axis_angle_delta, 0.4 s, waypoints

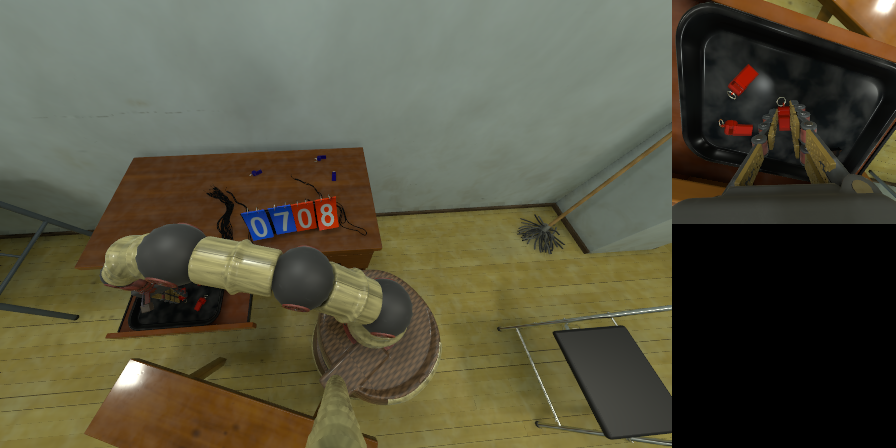R 569 502 37, 0 0 -100, 28 96 -1, 19. Base. Camera 30 156 937, 39 -32 -86, -63 -78 1

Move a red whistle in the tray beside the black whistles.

position: 0.7 1.0 2.6; rotation: -0.24 -0.24 0.94 12.7; gripper: 1.5
base: 0.0 0.0 0.0
